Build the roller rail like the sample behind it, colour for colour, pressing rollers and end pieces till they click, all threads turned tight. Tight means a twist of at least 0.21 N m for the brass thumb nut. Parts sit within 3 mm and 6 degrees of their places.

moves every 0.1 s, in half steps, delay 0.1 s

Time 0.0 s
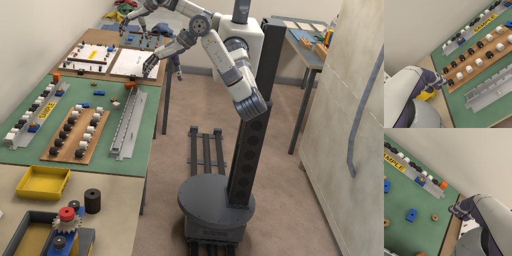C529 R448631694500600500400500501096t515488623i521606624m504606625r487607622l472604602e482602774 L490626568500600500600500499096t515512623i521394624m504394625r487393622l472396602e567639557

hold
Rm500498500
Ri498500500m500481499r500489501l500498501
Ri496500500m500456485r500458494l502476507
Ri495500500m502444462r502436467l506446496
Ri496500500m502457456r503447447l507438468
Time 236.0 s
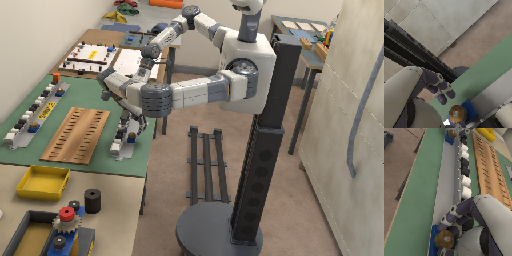C529 R464698671500600501462501408018t510529624i526561625m507564625r490543556l478542550e514617755 L464689586500600501401500511041t517482624i525426626m506426625r490460560l478459554e487629529

R498498500500546500500 L514408480t498499500r500500502l500500503e514422480
R496498501t519534485i495484494m498481492 L514436480t500497500r500500502l500500502e516448480
R498502500500492500500 L495522505500500500500r500500502e495516507
Rt521535484 Lr500500502e490532513
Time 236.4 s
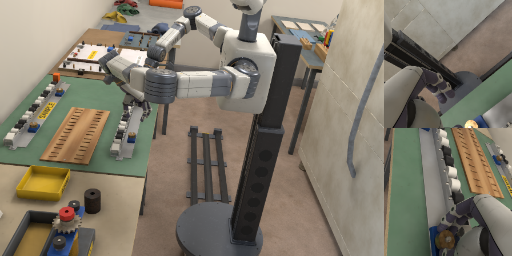C529 R464698671500600500448500415018t508530623i526560625m505564625r490543556l478542550e515617756 L466678583499600501401499511040t515481624i524425626m506426625r490460563l478460558e489619526

Lr500500502l501500501
R498500500 Lr500500502
Rt521535483i494483493m501483492 Lr500500502
Rt515524492i496489496m501488495 L501494496l500501501
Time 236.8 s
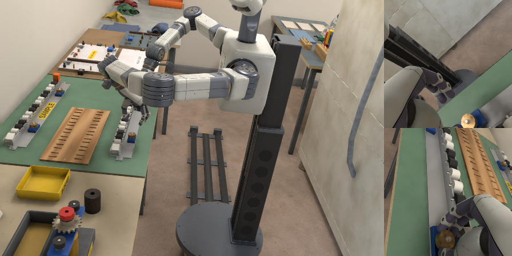C529 R464698671500600500451500413018t509529624i526560625m505564625r490543556l478542550e516618756 L465681584499600501401499511040t515481624i524425626m506426625r490460565l479460559e488622528

Rt504506499i499497499m500497499 L505476489500498498500
R500500500t499499500i501501500m499501500 L512452480e516464480
R500498500t500497500i501503500m499504500 L522430469e526448468
R500490500t501495500i500508500m499507500r500499501l500500501 L528422464e532444466
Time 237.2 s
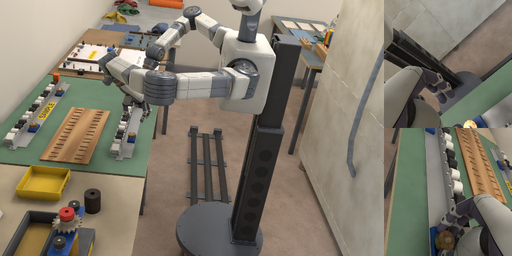C529 R464698670500600500450500413023t508526624i527563625m504565625r490543556l478542550e515617756 L467673581500600501401500510040t515481624i524425626m506426625r490460566l478461559e491616524

R502466502t505490500i500514500m501512500r500498504l500498504 L524436469e531452472
R504436503t505492500i498512500m501507500l501497504 L515456478e522462483
R507408511t504496500i498506500m502503500r500498506l500499504 L507476489e511478493
R515394522t502500500i498501500r500500504l500500502 Le504492498
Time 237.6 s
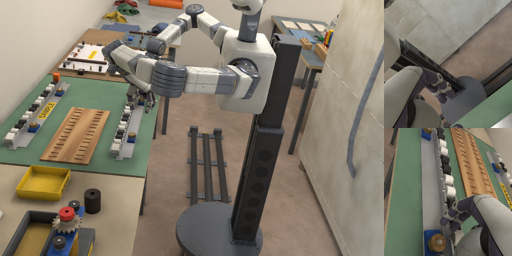C529 R465686671500600500450500414042t513518624i525575625m505575625r490541560l478539554e520613758 L471663576500600501401500510040t515481624i524425626m506426625r490460566l478461559e495608519

R525390535t501501500i499499500r500500504l500500502
R532402542i499499500r500500503
R529422537t501501500l500500502
R522448527r500500502l500500502
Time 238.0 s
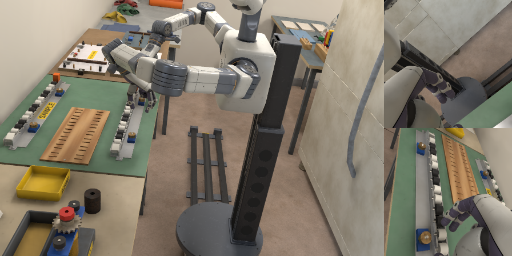C529 R471666679500600500449500414041t514519624i524574625m506574625r490541564l478540557e533612764 L471662576500600501401500510040t515481624i524425626m506426625r490460566l478461559e495608520

R510474513r500500502 L500502500
Rl501500502
hold
hold
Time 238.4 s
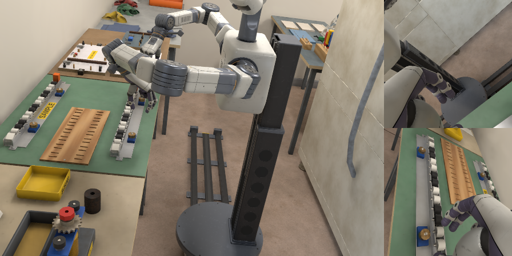C529 R472663680500600500450500414040t515519624i524574625m506574625r490541566l479540559e535612764 L471663576500600500401500510040t515481624i524425626m506426625r490460566l478461559e495608520

Rl500499501
hold
hold
hold
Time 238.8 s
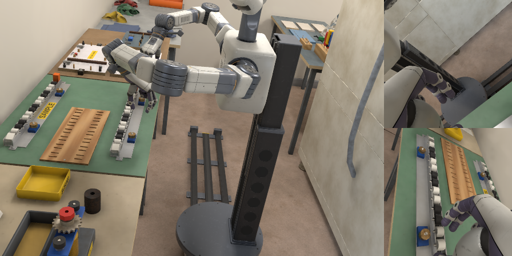C529 R472663680500600500450500414040t515519624i524574625m506574625r490541566l478539560e535612764 L471663576500600500401500510040t515481624i524425626m506426625r490460566l478461559e495608520

hold
hold
hold
hold
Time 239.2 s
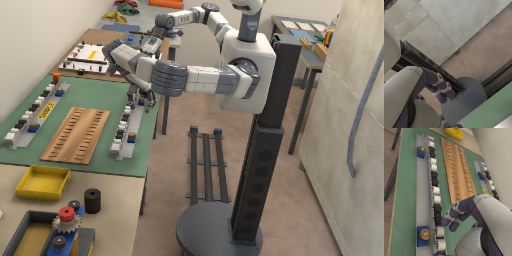C529 R472663680500600500450500414040t515519624i524574625m506574625r490541566l478539560e535612764 L471663576500600500401500510040t515481624i524425626m506426625r490460566l478461559e495608520

done
